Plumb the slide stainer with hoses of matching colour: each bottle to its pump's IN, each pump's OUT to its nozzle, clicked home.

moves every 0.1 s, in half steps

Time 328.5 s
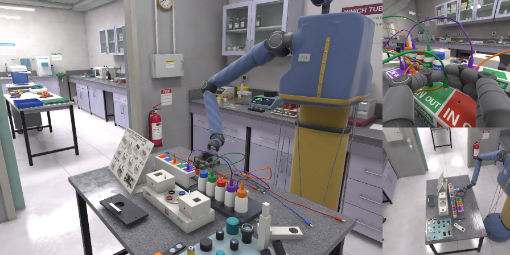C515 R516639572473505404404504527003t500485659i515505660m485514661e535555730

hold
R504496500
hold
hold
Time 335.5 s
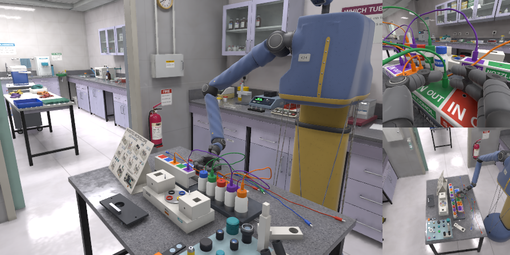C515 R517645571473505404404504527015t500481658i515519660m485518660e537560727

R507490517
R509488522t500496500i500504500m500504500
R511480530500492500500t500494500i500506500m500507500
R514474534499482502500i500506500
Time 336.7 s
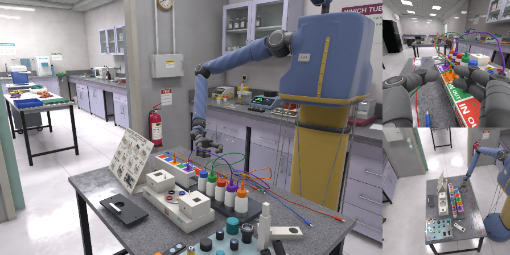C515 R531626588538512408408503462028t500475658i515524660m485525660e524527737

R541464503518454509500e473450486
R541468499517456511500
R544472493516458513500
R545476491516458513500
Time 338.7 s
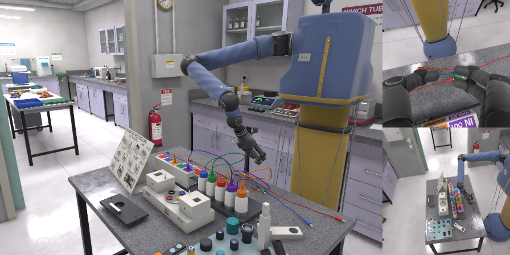C515 R584629565546586522543500410028t500475658i515524660m485525660e502512639

R539532468485452529500
R533534470482452527500
R530536472479450523500
R525536477477448522500
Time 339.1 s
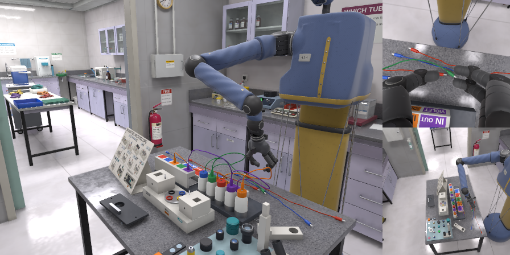C515 R590638559521595522573500432028t500475658i515525660m485525660e508512617

R517538480477450520500
R512540481476450517500e518504460
R506542488472448515500
R501542489471446512500e500526513
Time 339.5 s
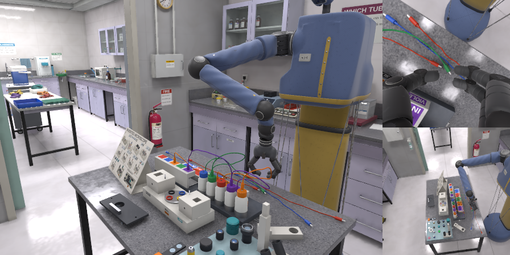C515 R591647555503600508594500465028t500475658i515525660m485525660e513514607

R496542494478452509500e496538529
R495540497487462504500e496530525
R495532497493476501500
R500522500497490501500
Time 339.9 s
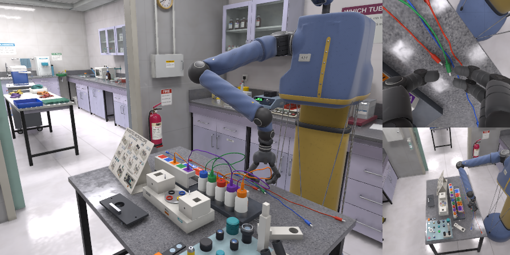C515 R589655554500600500599500490028t500475658i515524660m485525660e513520610

R502510501
hold
hold
R503504504498482499500
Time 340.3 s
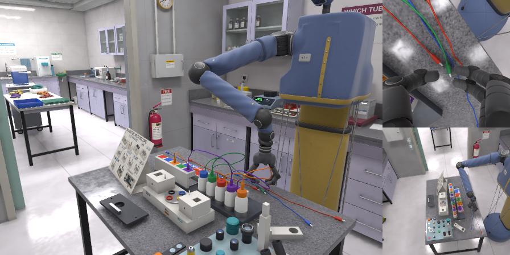C515 R589656554500600500600500491028t500475658i515525660m485525660e513521610

R504512505498460499500
R504516506500446500500
R504516505500442500500e503492490
R506518505500444500500e503494490
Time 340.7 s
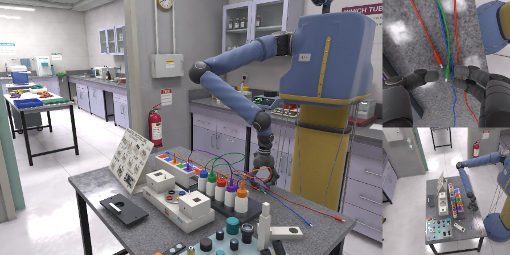C515 R590660555500600500595500531028t500475658i515524660m485525660e513520609

R507520504498452499500e503500495
R504526505500472500500
R502528501
R502526501
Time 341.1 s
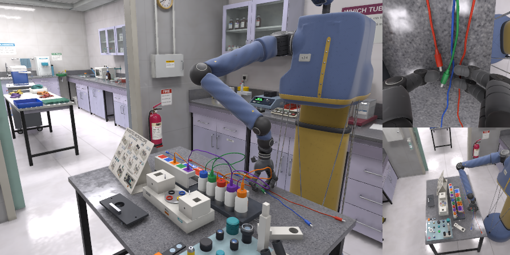C515 R590667556500600500588500547028t500475658i515524660m485525660e515522607

R502518501
hold
R502506501
Ri500500502
hold
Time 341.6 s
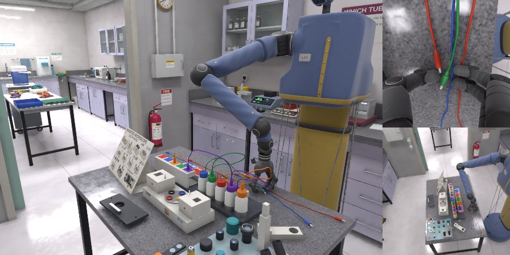C515 R590668556501600500588499547028t500474658i515524658m485524660e515524608

Ri500501503
R502504501
R502502501t500504501i500498503m500496501
R502502501497500501500t500505501i500497502
Ri500496501m500495500
R500504500t500504500i500501501m500494500
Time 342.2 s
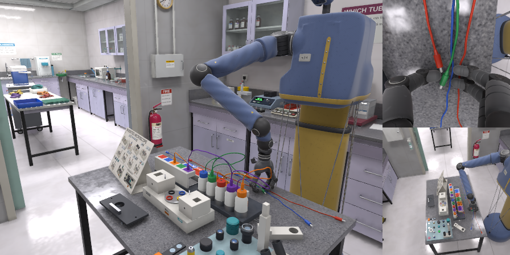C515 R590667556501600500588499547021t500478659i515523660m485521660e515523608

Rm500494500
Rt500503500m500495500
Rt500503500m500495500
Rt500503500m500495500
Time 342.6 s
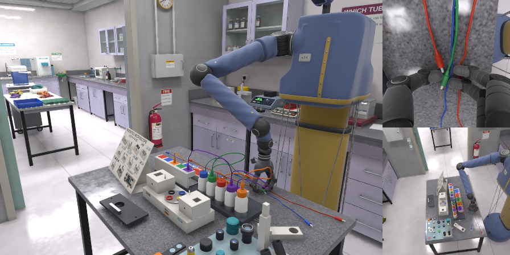C515 R590668556501600500588499547016t500482659i515524659m485515660e515523608

Rt500503500m500495500
Rt500499500i500501501m500494500
hold
Rt500500499i500500501m500498499
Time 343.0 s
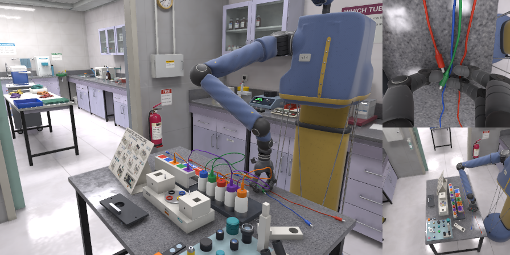C515 R590668556501600500588499547013t500482659i515524659m485511661e515523608

Rt500504498i500498500m500497498
Rt500507496i500495499m500496497
Rt500508496m500495497
R502500501
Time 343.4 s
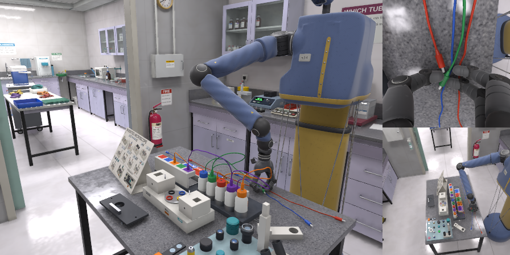C515 R590668556501600500588499547010t500485657i515522658m485511660e515524608

R502494501m500494497
R502486501i500497500
R502480501
R503476499t500505498m500493497
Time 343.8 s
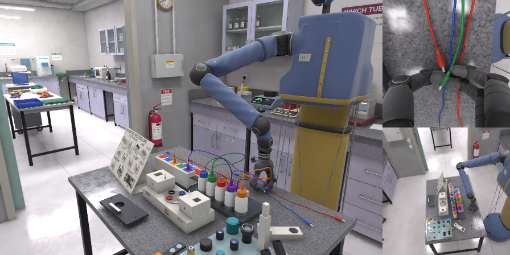C515 R590666556501600499588500547008t500485657i515520659m485512660e514522609

R503474499m500492497
R503478499
R503484499
hold
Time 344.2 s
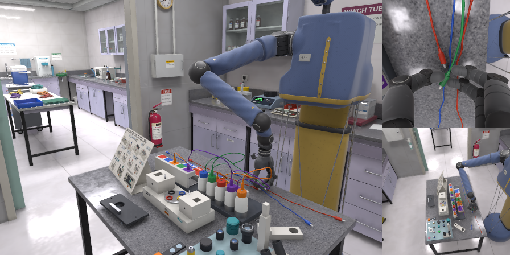C515 R590661556501600499588500547008t500485657i515519659m485511661e513520609

Rt500506497i500497499m500492496
hold
hold
hold
hold
